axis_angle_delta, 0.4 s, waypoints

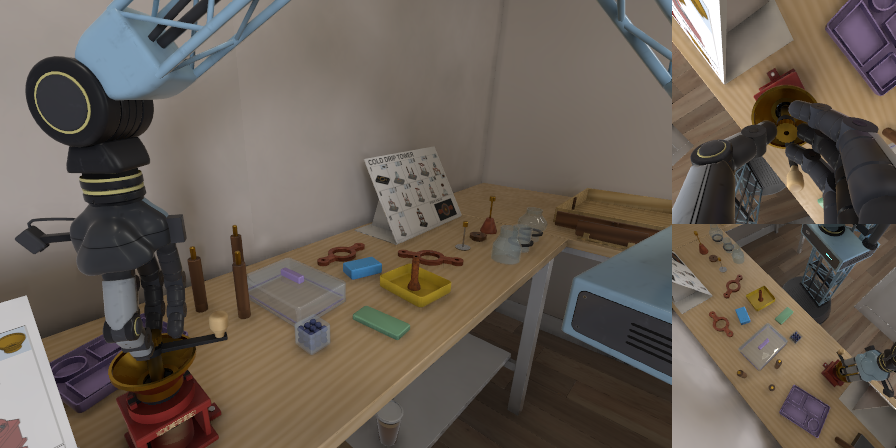R 457 682 186, -1 0 -100, 93 -38 -1, 22, tips 0 -21 176, 30 14 176, 0 25 179, -30 14 176. Camera 0 687 467, 79 -51 -34, -54 -84 -1

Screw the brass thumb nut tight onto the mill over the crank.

position: 0.1 0.2 0.0; rotation: 0.00 0.00 -1.00 44.6; gripper: 0.8; thumb: 0.0 1.0 -0.4; index: 0.0 0.0 0.0; middle: 0.0 -1.3 -0.4; ring: 0.0 0.0 0.0
